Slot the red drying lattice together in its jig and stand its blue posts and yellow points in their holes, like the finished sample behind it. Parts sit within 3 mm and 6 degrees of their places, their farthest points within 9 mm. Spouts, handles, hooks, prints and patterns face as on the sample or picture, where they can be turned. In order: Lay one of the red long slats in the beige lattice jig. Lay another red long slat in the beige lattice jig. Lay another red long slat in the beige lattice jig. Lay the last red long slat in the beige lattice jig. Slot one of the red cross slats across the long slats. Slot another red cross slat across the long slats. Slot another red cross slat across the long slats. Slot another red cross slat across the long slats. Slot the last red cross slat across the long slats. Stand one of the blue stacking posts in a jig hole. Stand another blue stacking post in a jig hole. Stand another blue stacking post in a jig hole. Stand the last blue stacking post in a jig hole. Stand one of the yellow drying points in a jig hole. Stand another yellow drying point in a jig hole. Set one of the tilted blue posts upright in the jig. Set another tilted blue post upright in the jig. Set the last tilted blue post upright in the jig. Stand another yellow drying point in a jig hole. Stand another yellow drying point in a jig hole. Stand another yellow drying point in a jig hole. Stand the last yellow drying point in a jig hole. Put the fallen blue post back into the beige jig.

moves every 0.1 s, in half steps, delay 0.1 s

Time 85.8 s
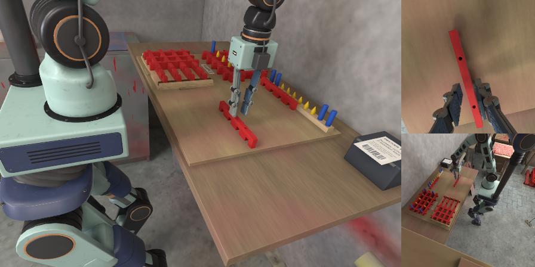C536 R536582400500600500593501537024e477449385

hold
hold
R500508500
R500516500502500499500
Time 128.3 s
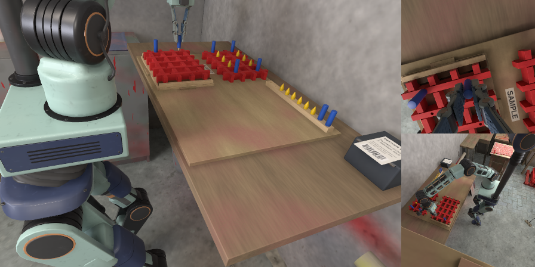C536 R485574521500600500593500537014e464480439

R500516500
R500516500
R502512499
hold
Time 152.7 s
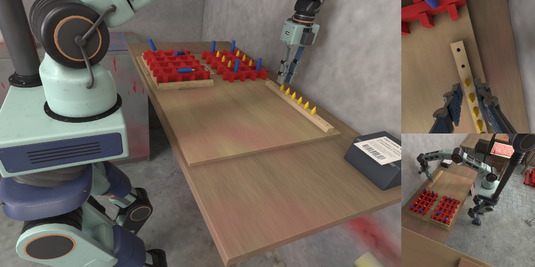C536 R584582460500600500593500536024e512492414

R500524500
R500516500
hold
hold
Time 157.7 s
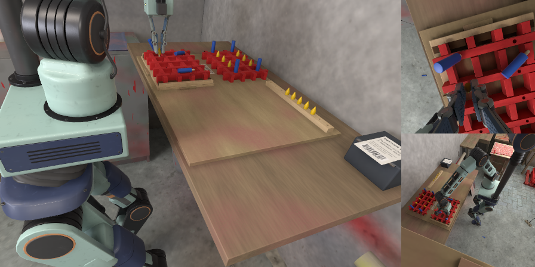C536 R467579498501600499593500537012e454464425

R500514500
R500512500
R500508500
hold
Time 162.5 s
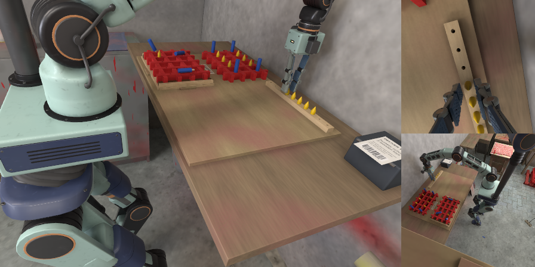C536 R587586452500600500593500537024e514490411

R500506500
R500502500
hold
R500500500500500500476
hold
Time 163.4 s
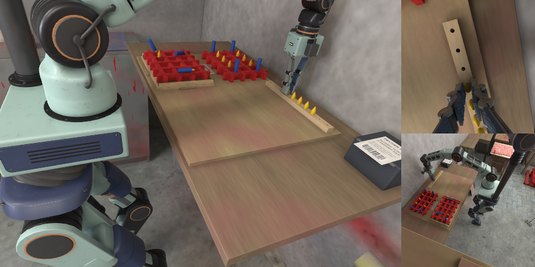C536 R587588452500600500593500537012e514491411

R500470500
R495450504
R484438509
R458442525e463460510
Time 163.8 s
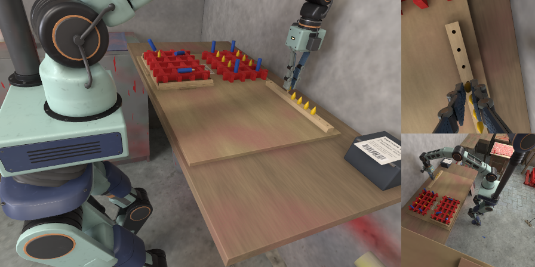C536 R587582453500600500593500537012e513489411

R428458540
R413478551
R411490550
R411496550
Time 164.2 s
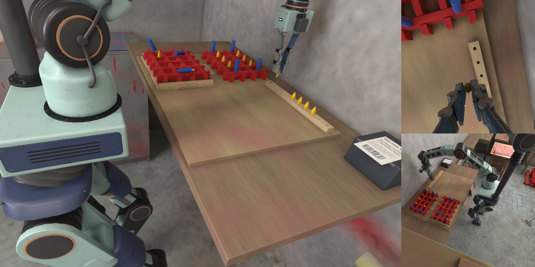C536 R573572460501600500593499537012e503479413

R410494553501500502500
R410496553
R408496553
R410496553
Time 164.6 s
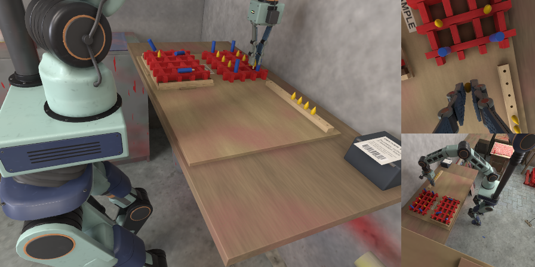C536 R554571472500600500593500537012e492472416

R411496552
R411496550
R410496553
R410496553e453494518
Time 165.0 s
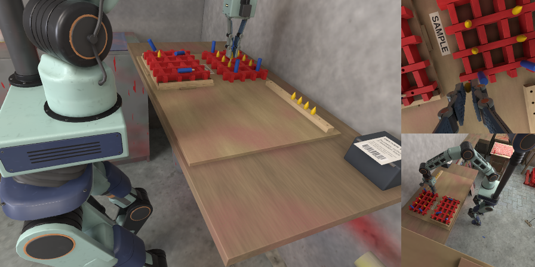C536 R534570483500600500593500537012e482468419

R410496553
R407496552
R409496551
R410500553
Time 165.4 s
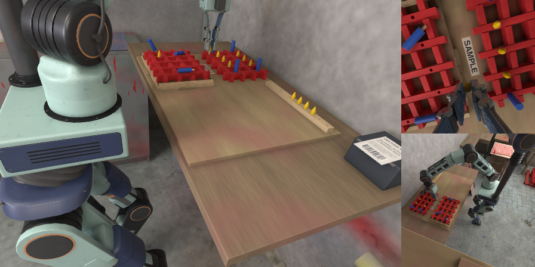C536 R514569494500600500593500537012e473467424

R411504552
R423516544
R441526535503500501500
R466530522
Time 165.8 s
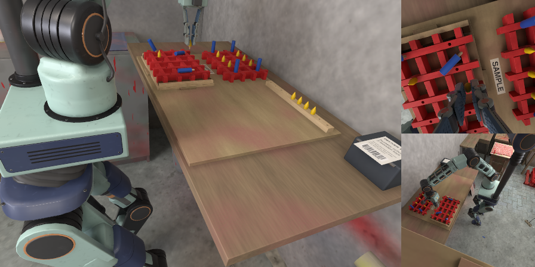C536 R495571505500600499593500537012e465469429

R486526508500502500500
R496518502
R500510500
R500504500
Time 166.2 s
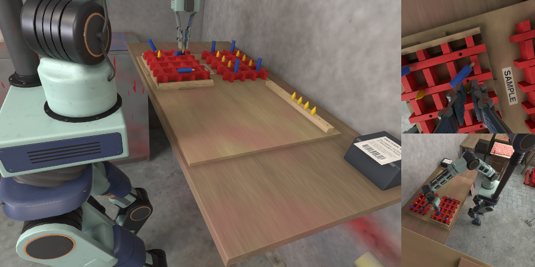C536 R490576507500600500593500536012e464472431

R500502500
hold
hold
R501504502
R501510502
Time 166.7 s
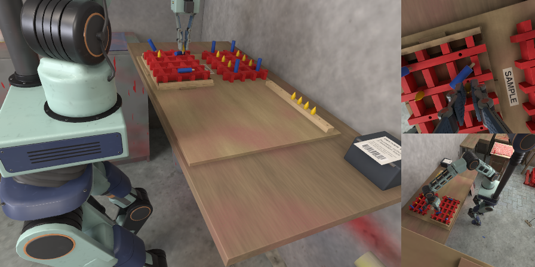C536 R490577507500600500593500536012e464472431

R501514502
R500514500
R500516500
R500516500
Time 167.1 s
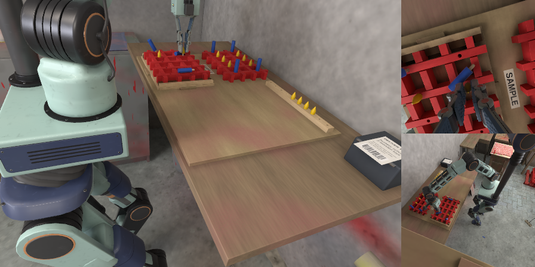C536 R490579508500600500593500536012e464473432

R500522500
R500526500
hold
hold
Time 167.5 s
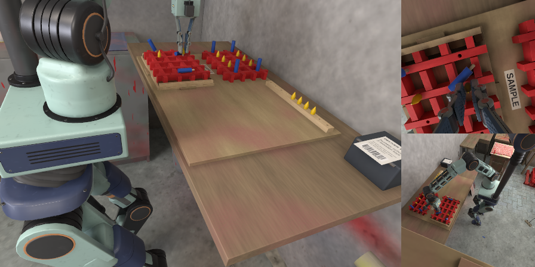C536 R490580508499600501593500536012e465473432

R500514500
R500504500
R498498501
R498494501
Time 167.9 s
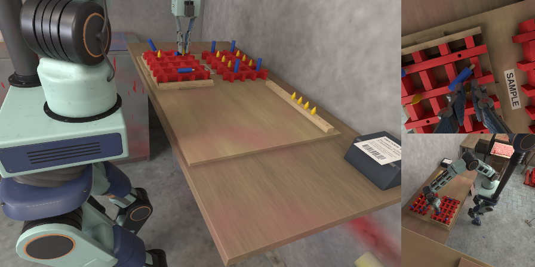C536 R490580508499600500593501536012e465473432

R500490500
hold
R500496500
hold
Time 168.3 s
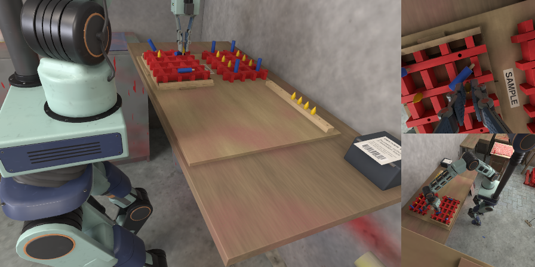C536 R490578508500600500593500536012e464472432

hold
hold
R501502502499500498500
R501504502497500499500
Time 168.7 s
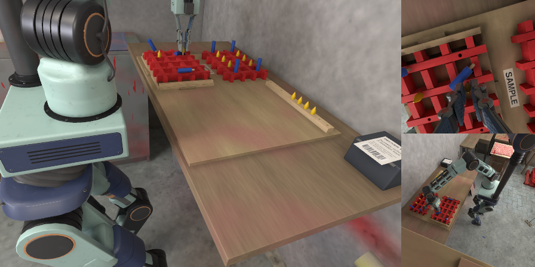C536 R490578508500600500593500536012e464472432

R501510502
R500514500
R500516500
R500520500
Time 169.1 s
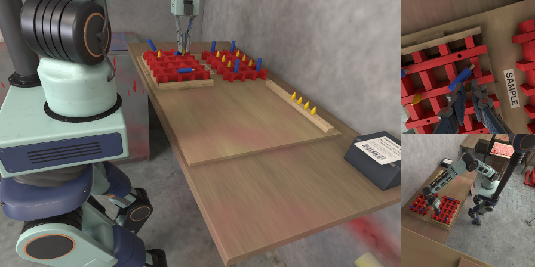C536 R490579508501600499593500536012e464474433

R500524500e492508508
R500528500e491508510
Re495508509
hold
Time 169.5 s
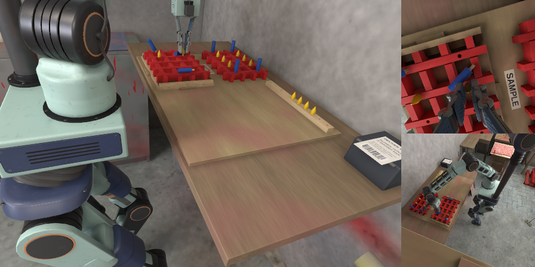C536 R490580508500600500593501536012e464474433

R498528501
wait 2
R500518500
R500506500
R500500500
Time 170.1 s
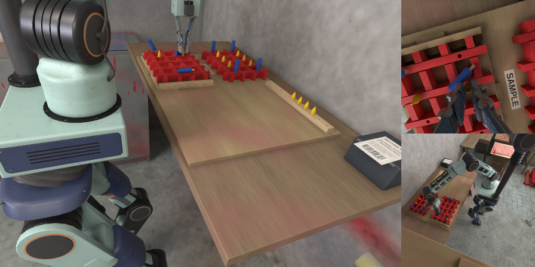C536 R490580508500600499593501536012e464474433

R500494500
R500492500
hold
R498498501
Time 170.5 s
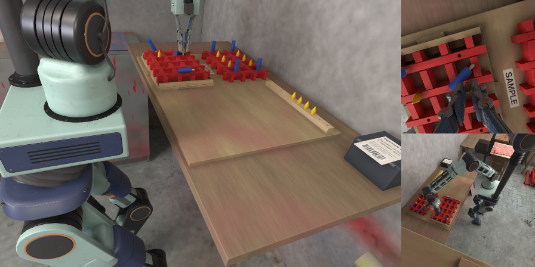C536 R490578508501600499593500536012e463473433

hold
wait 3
R501502502
R501508502
R500514500
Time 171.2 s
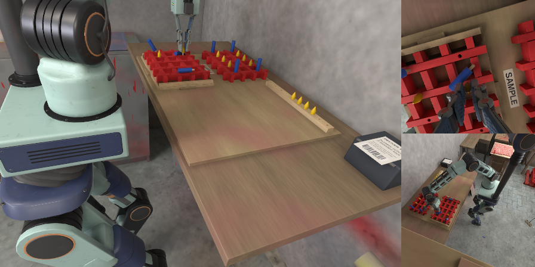C536 R490578508501600499593500536012e463473433

R500516500
R500522500
R500528500
R499532498
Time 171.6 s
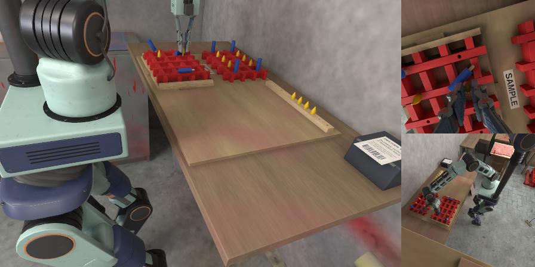C536 R490579508501600499593500536013e463474434

R500530500
hold
hold
R499524498
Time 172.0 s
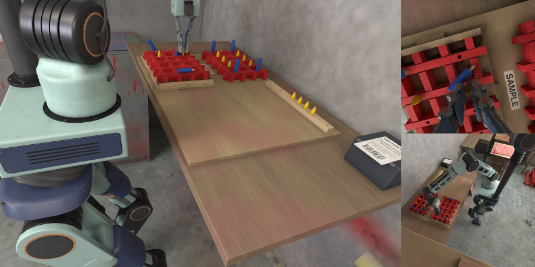C536 R490580508500600500593500536013e464474434

R499518498
R499512498
R500506500
R500500500
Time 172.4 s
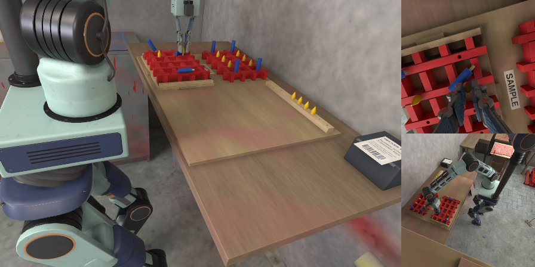C536 R490579508500600499593500536013e464474433

R499496498
R499488498
R499484498
R502488495
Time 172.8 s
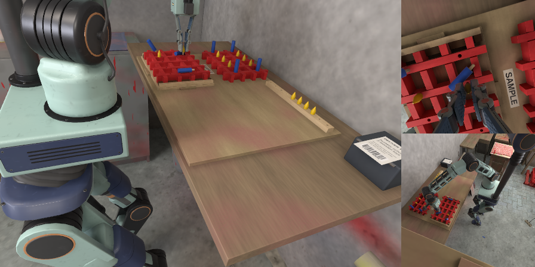C536 R490578508501600499593500536013e463473433

R506496489
R510498474
R514498463
R518498455503500501500
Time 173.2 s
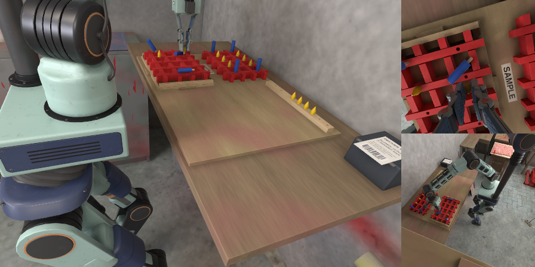C536 R492577504501600499593500536013e464471431

R518498457
R513498466
R507500477
R504504489
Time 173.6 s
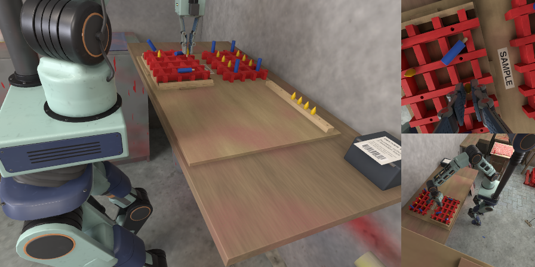C536 R495576496500600500593500536013e465465425

R501504497
R500504500
hold
hold
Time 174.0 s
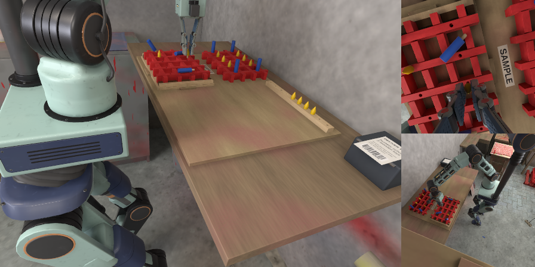C536 R495577495500600500593500536013e465465424

hold
R500504500
R500510500499500498500
R499514498
R499514498
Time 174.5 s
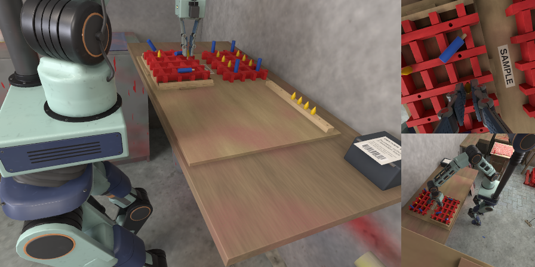C536 R495578495501600500593499536013e465465425

R500512500
R500512500
R500514500
R500514500
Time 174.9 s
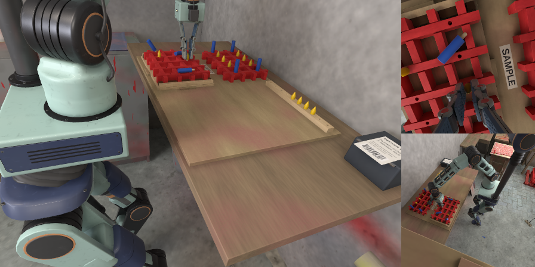C536 R495581495501600499593499536013e465466426

R500508500
hold
hold
R500504500500500500515
hold
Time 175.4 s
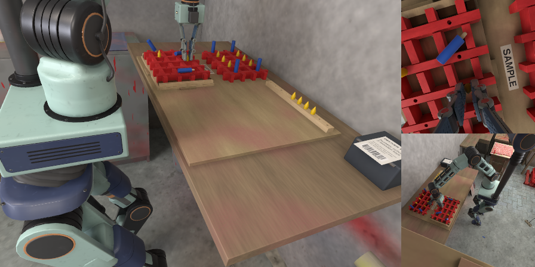C536 R495582495501600500593499536013e465467426

hold
hold
hold
hold
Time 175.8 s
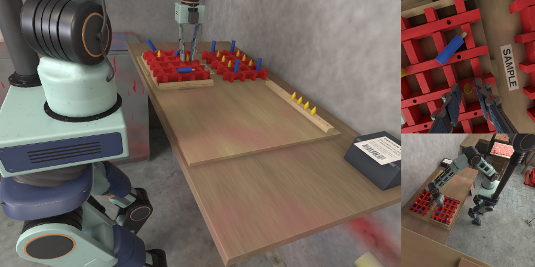C536 R495583495501600500593499536027e466467426

R500492500
R500478500
R498462501
R495452502501500497500
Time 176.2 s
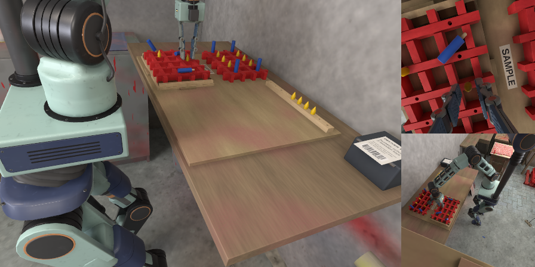C536 R495580495501600500593499536028e465466425

R475454507505498491500
R445458515510498483500
R421464519513498475500
R412470523513500470500
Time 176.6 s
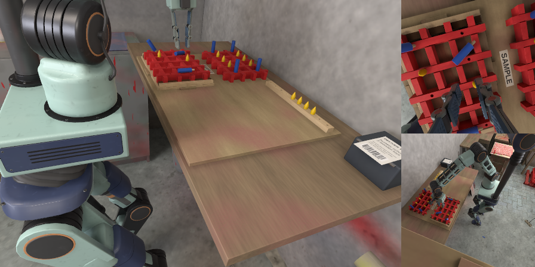C536 R487570497510599505592489537028e459460420

R414476522515500469500e413484477
R412480523516498471500e414490479
R409480522516498471500
R410482524515498469500
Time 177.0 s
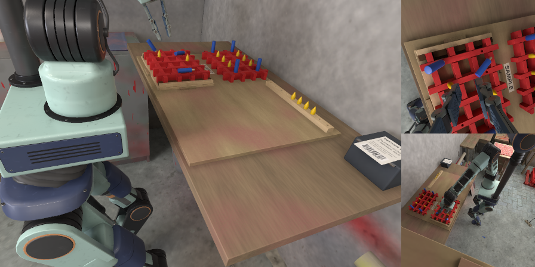C536 R468565501531594516587465535028e441456415

R418494523514498472500
R436510517513500479500
R459522511510500487500
R482526504504500494500
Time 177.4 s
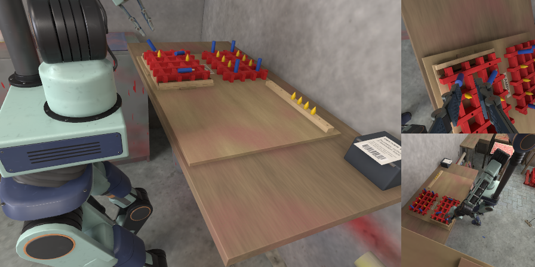C536 R452565506548584525578446531028e425458414

R498522501
R502514499
R500508500
hold
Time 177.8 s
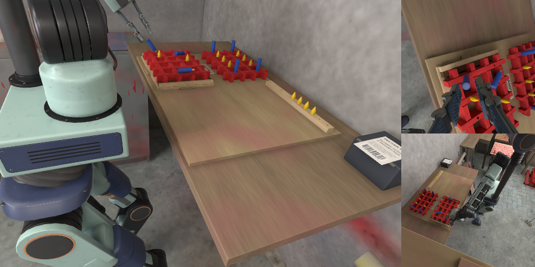C536 R451569506549583526578445531028e422461416

hold
hold
R501504497
R502512495503498501500
R508518499
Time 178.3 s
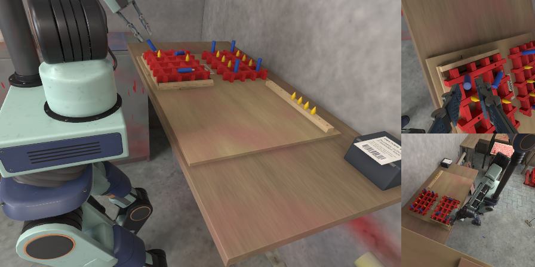C536 R451570505549583526578445531028e422461416

R513522505
R515524509
R514524507
R510518507
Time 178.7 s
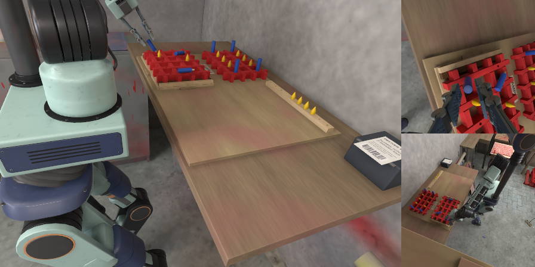C536 R454575506548583527578445531028e421463418

R508514503
hold
hold
R500500500
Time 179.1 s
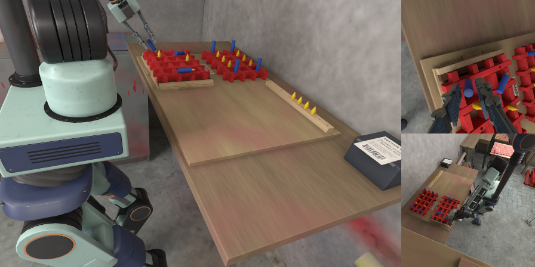C536 R455577507548583527578445531028e421464420

R501500502500500500472
hold
hold
hold
hold
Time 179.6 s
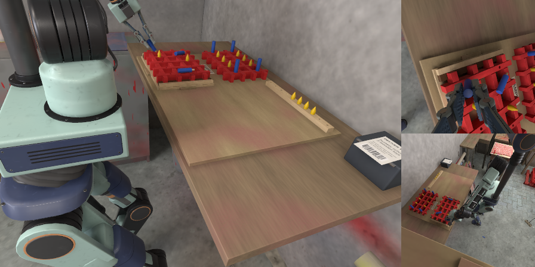C536 R455577507548583527578445531015e421464420

hold
R497496499
R495488498
R499482498496500506500
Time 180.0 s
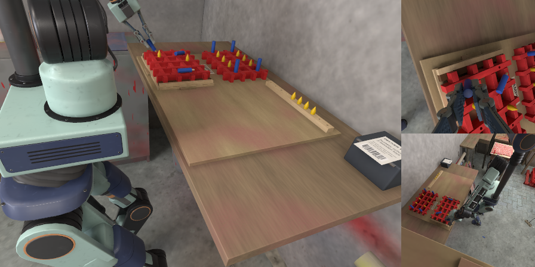C536 R455577507548583527578445531015e421464420

R508482503490500517500
R514486507484502524500
R515488509484502529500
R512490508486502528500
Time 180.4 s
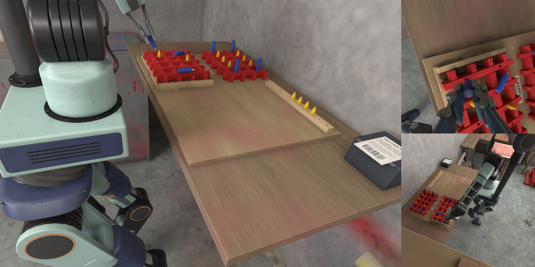C536 R456573508537591520584458534015e430462420

R515492509486500528500
R515496509484500529500
R515500509484502529500
R515500509486502528500
